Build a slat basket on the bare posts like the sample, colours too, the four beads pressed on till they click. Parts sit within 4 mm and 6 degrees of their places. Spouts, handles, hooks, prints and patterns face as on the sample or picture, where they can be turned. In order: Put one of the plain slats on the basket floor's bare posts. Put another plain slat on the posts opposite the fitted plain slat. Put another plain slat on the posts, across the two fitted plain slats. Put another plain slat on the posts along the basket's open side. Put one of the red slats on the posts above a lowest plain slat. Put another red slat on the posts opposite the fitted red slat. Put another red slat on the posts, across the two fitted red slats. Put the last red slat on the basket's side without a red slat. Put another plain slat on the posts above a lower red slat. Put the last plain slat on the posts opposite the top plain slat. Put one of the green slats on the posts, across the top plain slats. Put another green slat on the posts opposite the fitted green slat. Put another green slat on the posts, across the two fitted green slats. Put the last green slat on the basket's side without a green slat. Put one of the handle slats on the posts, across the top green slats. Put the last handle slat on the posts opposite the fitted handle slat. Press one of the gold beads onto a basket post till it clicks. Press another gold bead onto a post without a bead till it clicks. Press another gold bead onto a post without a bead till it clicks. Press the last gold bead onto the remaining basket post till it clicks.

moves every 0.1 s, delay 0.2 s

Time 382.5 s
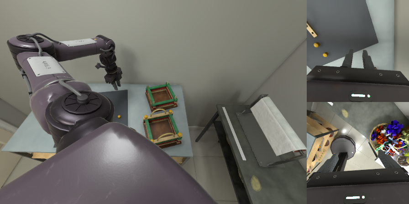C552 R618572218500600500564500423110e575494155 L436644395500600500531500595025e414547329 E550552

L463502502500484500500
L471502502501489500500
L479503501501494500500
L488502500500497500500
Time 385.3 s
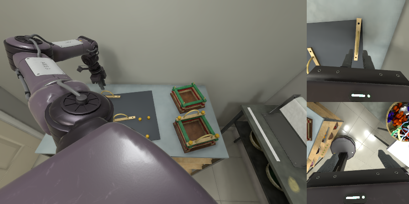C552 R618572218500600500564500423110e575493155 L415646397501600500501500600025e413547328 E550552

hold
hold
L500504498
L498510498
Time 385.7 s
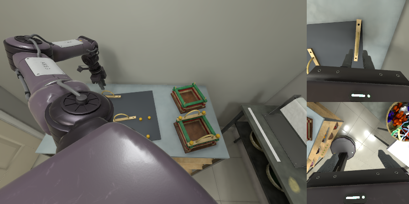C552 R618572218500600500564500423110e575493156 L416646397501600500501500600025e413547328 E550552

L498509499
L500505499
hold
hold
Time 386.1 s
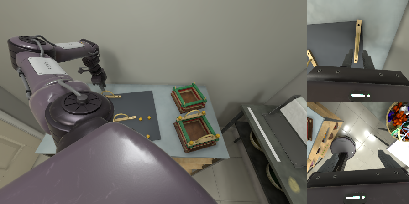C552 R618572218500600500564500423110e575493155 L415650397501600500501500600025e414548329 E550552

L500499499
hold
L500501498
L499510497
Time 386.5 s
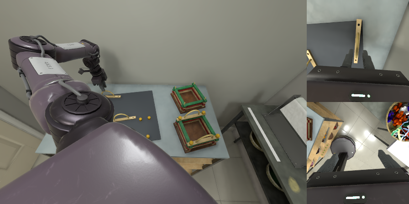C552 R618572218500600500564500423110e575493156 L415650397501600500501500600025e414548330 E550552

L498522496
L498531497
L499533499
L500528499
